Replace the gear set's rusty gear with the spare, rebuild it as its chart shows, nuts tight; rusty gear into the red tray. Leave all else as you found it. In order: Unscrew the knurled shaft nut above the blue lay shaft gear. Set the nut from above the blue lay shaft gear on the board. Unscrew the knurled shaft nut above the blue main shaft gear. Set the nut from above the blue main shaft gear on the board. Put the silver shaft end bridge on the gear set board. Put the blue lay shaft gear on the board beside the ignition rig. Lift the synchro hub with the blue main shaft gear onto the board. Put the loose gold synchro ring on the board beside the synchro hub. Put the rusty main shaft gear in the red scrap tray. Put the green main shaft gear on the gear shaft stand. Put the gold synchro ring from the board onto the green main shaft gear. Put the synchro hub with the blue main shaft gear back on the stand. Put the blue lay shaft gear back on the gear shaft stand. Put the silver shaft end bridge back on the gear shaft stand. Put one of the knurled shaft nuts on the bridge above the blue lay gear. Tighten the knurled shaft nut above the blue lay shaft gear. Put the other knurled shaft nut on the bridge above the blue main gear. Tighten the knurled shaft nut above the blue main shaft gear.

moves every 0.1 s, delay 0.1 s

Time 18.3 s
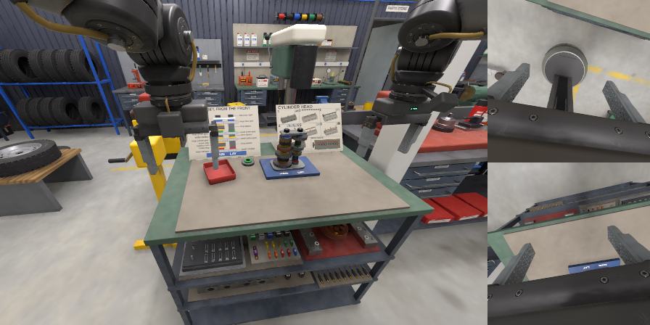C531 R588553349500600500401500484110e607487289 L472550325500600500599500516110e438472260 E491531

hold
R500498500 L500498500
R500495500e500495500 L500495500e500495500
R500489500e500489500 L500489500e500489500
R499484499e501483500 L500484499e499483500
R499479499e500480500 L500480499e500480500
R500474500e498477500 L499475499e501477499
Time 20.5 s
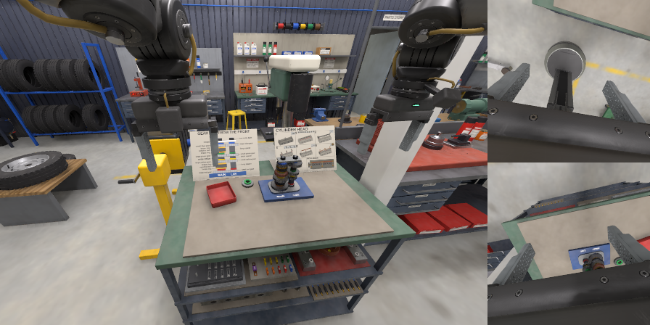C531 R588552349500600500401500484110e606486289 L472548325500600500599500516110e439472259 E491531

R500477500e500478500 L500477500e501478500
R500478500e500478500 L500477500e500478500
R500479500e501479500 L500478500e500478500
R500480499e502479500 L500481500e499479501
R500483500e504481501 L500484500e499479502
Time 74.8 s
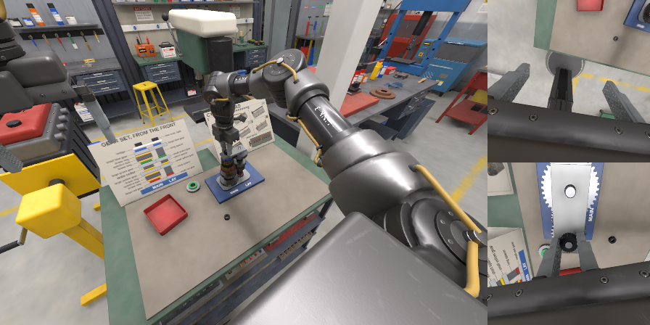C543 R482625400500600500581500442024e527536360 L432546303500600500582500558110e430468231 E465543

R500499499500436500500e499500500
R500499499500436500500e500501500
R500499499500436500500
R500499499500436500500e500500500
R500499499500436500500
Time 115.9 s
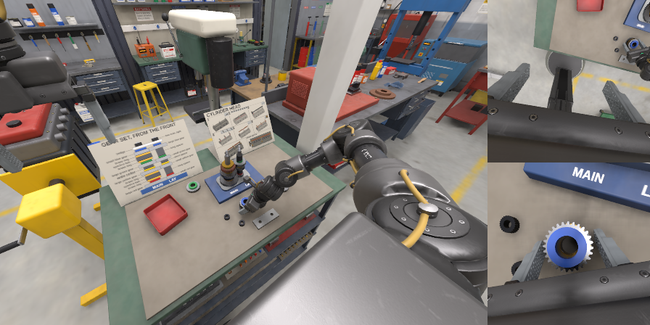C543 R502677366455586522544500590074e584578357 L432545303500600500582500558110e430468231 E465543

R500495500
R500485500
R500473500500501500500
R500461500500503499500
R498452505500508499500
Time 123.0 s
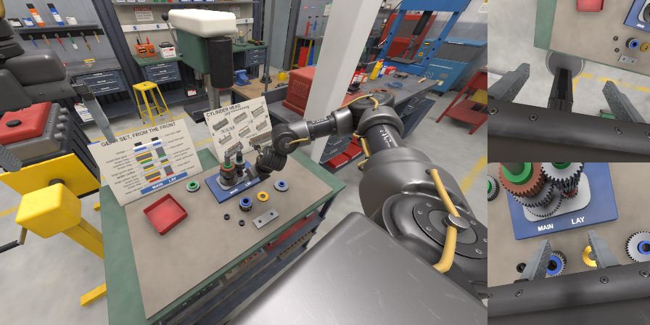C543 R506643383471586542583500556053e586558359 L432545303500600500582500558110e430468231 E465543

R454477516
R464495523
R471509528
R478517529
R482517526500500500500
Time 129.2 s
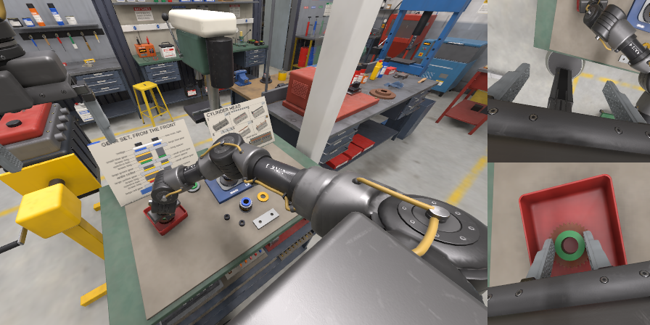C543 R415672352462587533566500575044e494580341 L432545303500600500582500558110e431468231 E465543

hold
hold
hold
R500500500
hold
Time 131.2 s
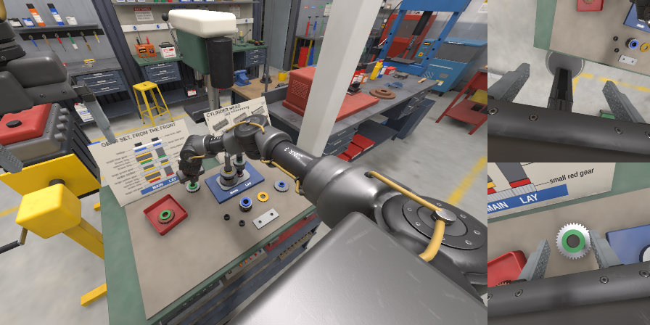C543 R436663393471587541582500557060e509572354 L432546303500600500582500558110e430468231 E465543

hold
R500502500
hold
hold
R499509502
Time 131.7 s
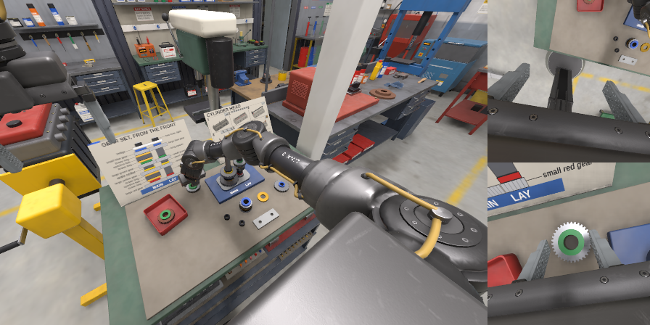C543 R436668394472587541583500556060e508577352 L432546303500600500582500558110e431468231 E465543

R498516503
R499516502
R499509501501500500460
R500504500500500500460
R500501499500500500460
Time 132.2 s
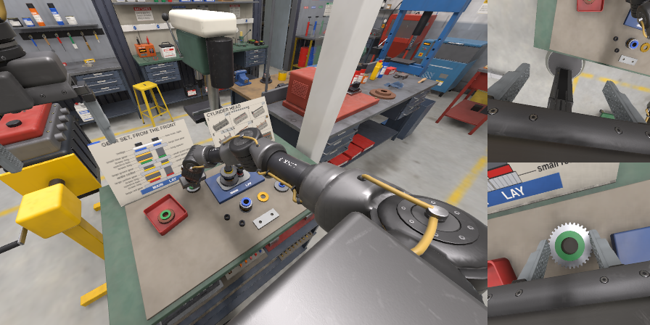C543 R436673395472587542583500556057e507581350 L432546303500600500582500558110e431468231 E465543

R500499500500500500460
R500500500500500500490
R500500500500500500490
R500498500500500500490
R500489500
R500477500
R503458500
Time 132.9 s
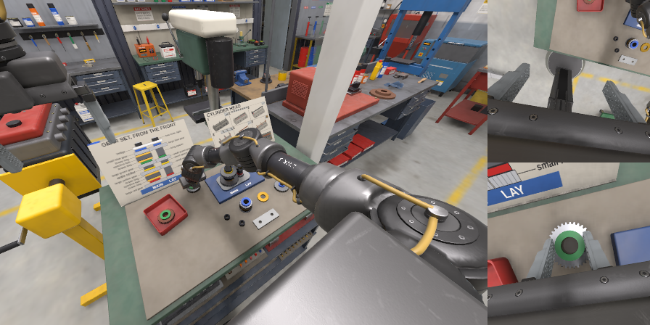C543 R436672394472587541583500556043e507580350 L432546303500600500582500558110e431468231 E465543

R508444500
R515434502e524453520
R523434503e531453519
R528434504e535454517
R530434504e536455513
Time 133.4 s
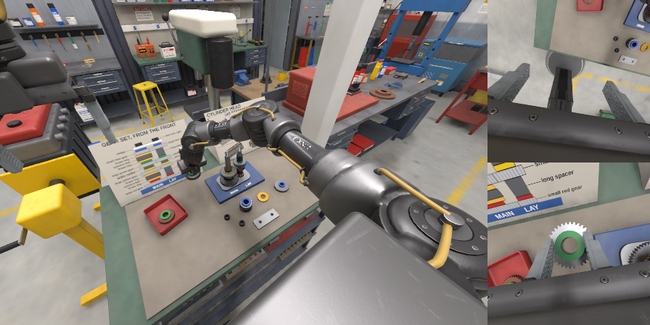C543 R441647395472587541583500556043e517562358 L432546303500600500582500558110e431468231 E465543

R531435505
R533439504
R540452505
R547470506
R553489507
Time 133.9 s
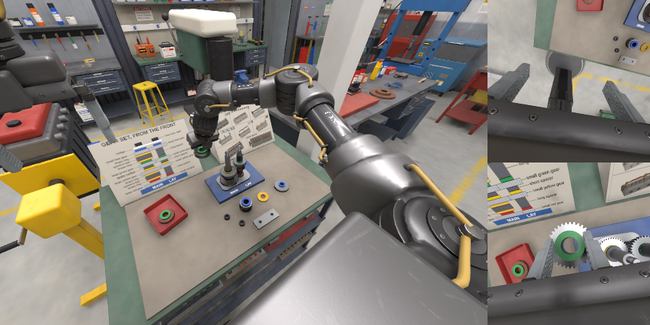C543 R458616398472587542583500556043e536542363 L432545303500600500582500558110e431468231 E465543

R555499508
R544505506
R529504504
R512501501
hold
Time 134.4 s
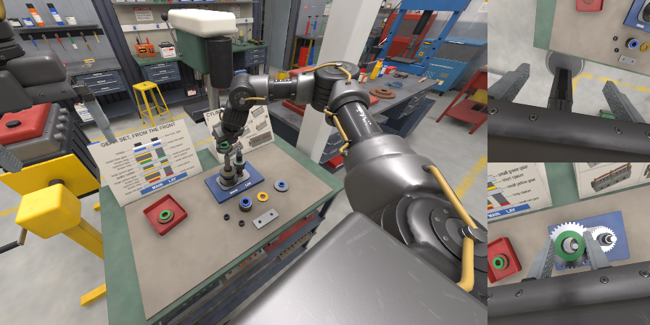C543 R480615401472587541583500556043e558542364 L432545303500600500582500558110e430468230 E465543

hold
hold
hold
hold
hold
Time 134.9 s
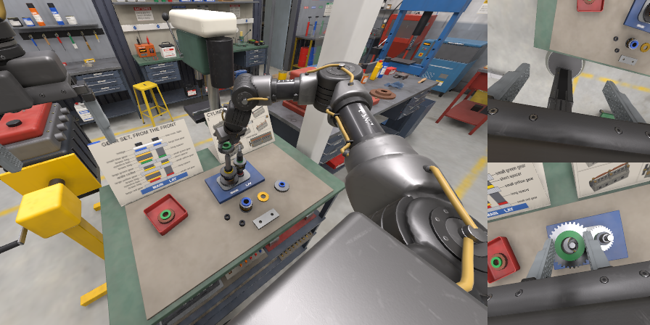C543 R481615401472587541583500556043e560542364 L432545303500600500582500558110e431467231 E465543

R501498499
hold
hold
hold
hold
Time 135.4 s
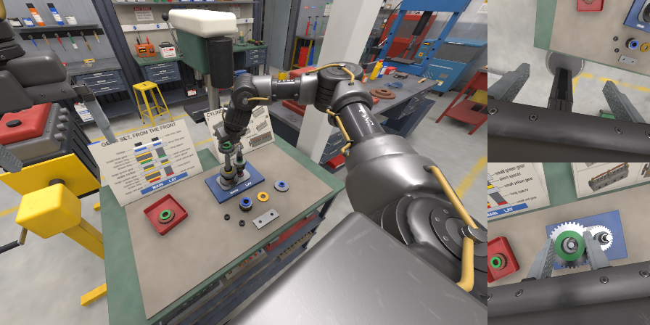C543 R481615401472587541583500556043e560542364 L432545303500600500582500558110e431467231 E465543

R501508499e500501500
R501517499
R500521499
R500518499
R500514499
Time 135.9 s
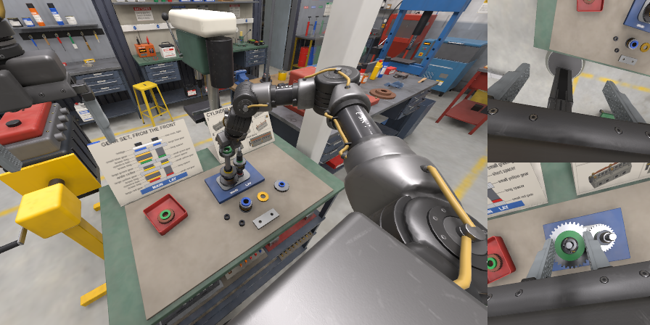C543 R481622401472587541583500556043e559544365 L432545303500600500582500558110e431467231 E465543

R501511499
hold
R501501499
hold
hold
R501507499
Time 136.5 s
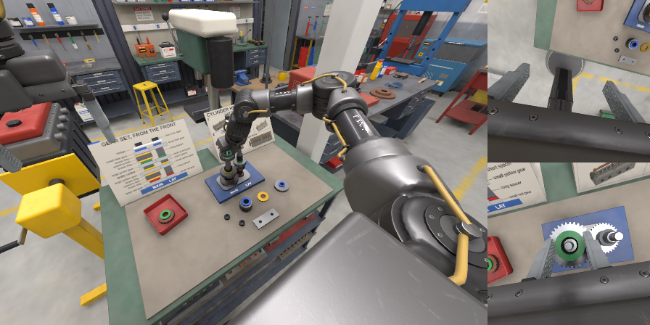C543 R481626401472587541583500556043e559548365 L432545303500600500582500558110e431467231 E465543

R501516499
R501526499
R501529500
R501528500
R501524499
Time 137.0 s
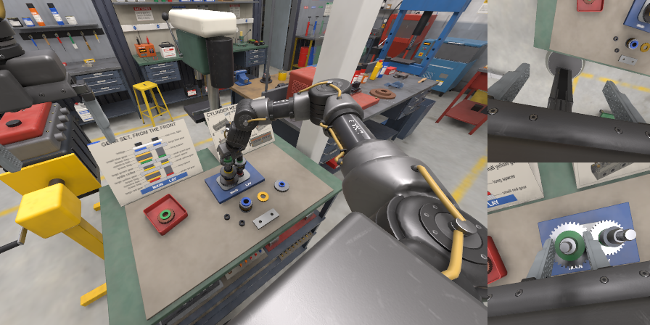C543 R481635401472587541583500556043e558553365 L432545303500600500582500558110e431467231 E465543

R501516499
R501510499
hold
hold
R501499499
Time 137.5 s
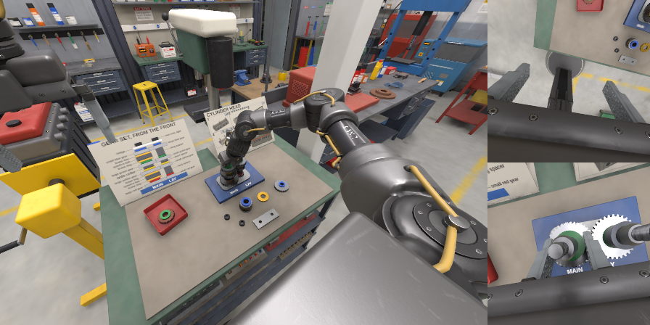C543 R481644401472587541583500556043e558558365 L432545303500600500582500558110e431467231 E465543

hold
hold
R501500500500500500510
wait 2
R500500499
R502498496
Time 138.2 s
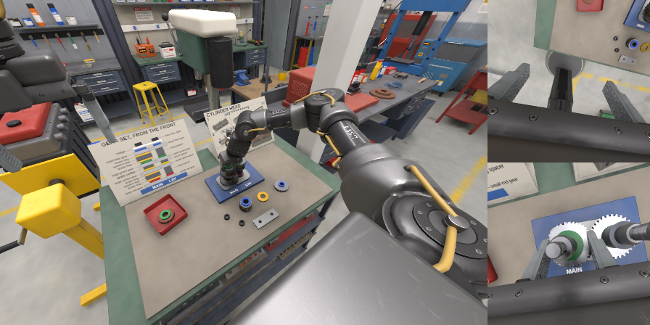C543 R482644401472587541583500556053e557558365 L432545303500600500582500558110e431468231 E465543

R505493491
R511488483e512488499
R518483473
R525485468
R530490468
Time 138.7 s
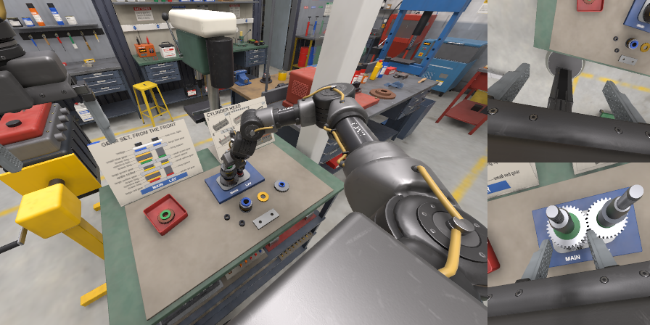C543 R487639393472586542583500556053e563555365 L432546303500600500582500558110e431468231 E465543

R537504474500500500519
R545521483
R552535489
R556540490
R551542491
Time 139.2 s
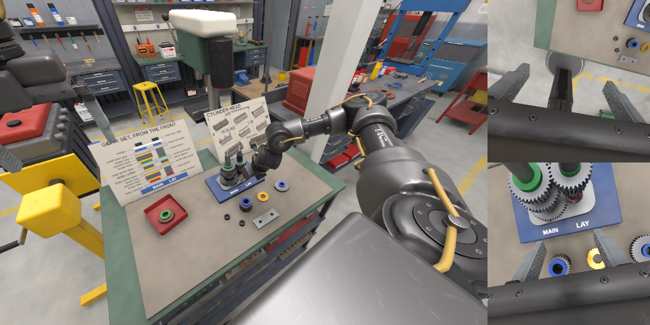C543 R509647383472586542583500556072e583558360 L432545303500600500582500558110e431468231 E465543

R541545493e531518483
R526543495e516516490
R511535498e503516496
R502523499
hold
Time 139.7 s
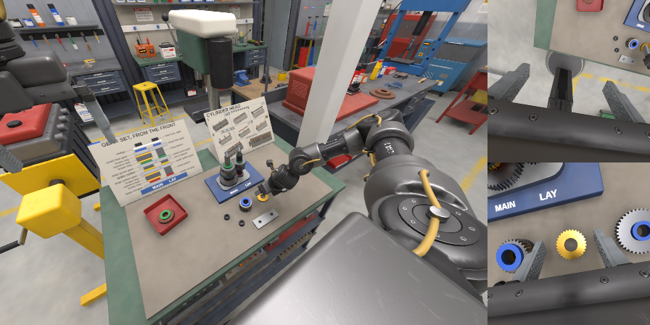C543 R523667381472587542583500556072e596568354 L432545303500600500582500558110e430467231 E465543

hold
hold
hold
hold
R498500500
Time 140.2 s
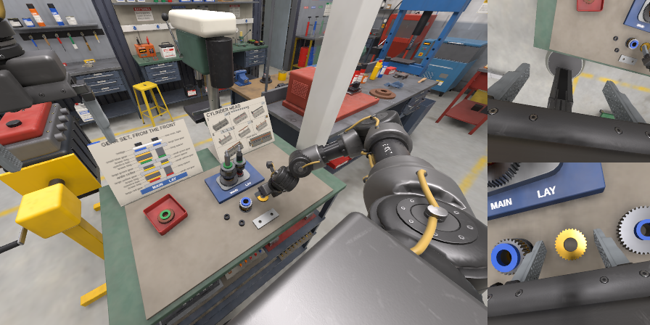C543 R523668380472586542583500556072e595569354 L432545303500600500582500558110e430468231 E465543

R497500501
hold
hold
hold
R500507499
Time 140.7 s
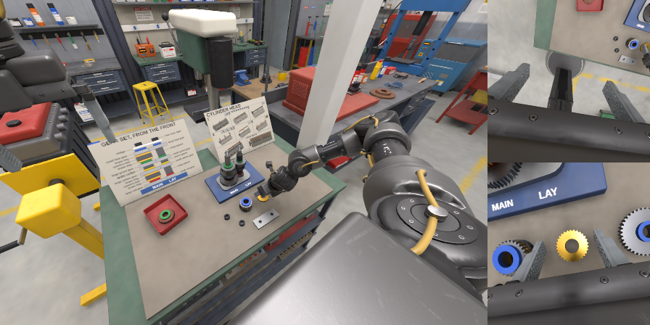C543 R523668381472586542583500556072e595569354 L432545303500600500582500558110e431467231 E465543

R500515499
R500519499
R500518500
R501513500
R501506499500500500460
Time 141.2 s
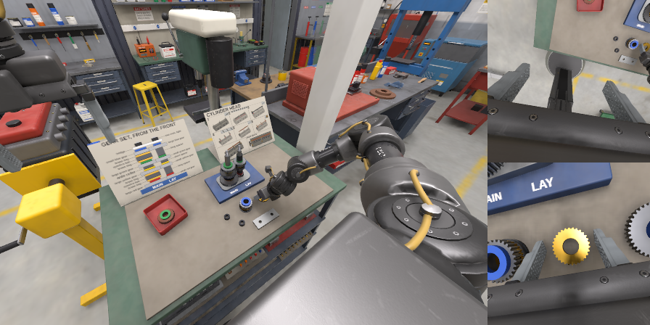C543 R523675380472587541583500556072e593573354 L432545303500600500582500558110e431467231 E465543

R500501499500500500460
R500500499500500500460
R500500500500500500460
R500500500500500500490
R500500500500500500490
R500498500500500500490
